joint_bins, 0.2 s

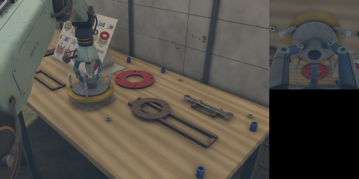R joints -21 58 51 -4 65 -15, 617 242 93, 1 -1 -100, 79 61 0, 47, tips 0 -30 146, 27 15 146, -28 17 146. Torso joints 285. Base. Camera -141 -288 544, 80 35 -48, 40 -92 0

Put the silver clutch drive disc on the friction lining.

128 128 127 128 129 128 57 128 127 129 128 129 128 128 128 128 128 128 128 128
